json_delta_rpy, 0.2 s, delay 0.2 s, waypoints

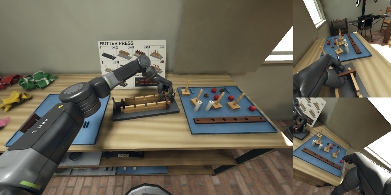R 370 -435 259, 0 0 -100, 100 0 0, 96, tips 15 -12 123, 21 106 124, 4 106 125, -13 107 122, -28 104 102. L 570 -50 68, -41 -16 -90, -30 95 -3, 3, tips 15 -36 124, 23 -54 125, 6 -55 125, -10 -43 56, -22 -42 51. Base. Head 6 37. Camera 155 6 496, 69 8 -72, 10 -99 -2

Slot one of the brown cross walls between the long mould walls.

{"right": {"position": {"x": -0.3, "y": 0.4, "z": -0.1}, "rotation": {"roll": -0.1, "pitch": -0.1, "yaw": 0.0}}, "left": {"position": {"x": -0.2, "y": 0.0, "z": -2.4}, "rotation": {"roll": -0.2, "pitch": -0.1, "yaw": -0.2}, "grip": 0.08, "thumb": {"thumb_x": 0.1, "thumb_y": 3.2, "thumb_z": 0.3}, "index": {"index_x": -0.5, "index_y": -2.0, "index_z": -0.1}, "middle": {"middle_x": 0.2, "middle_y": -2.1, "middle_z": 0.1}, "ring": {"ring_x": -0.1, "ring_y": -0.2, "ring_z": -0.4}, "little": {"little_x": 0.8, "little_y": 1.0, "little_z": 0.7}}, "base": {"forward": 0.1, "left": 0.1, "turn_left": 0.0}, "head": {"pan": -0.3, "tilt": 0.1}}
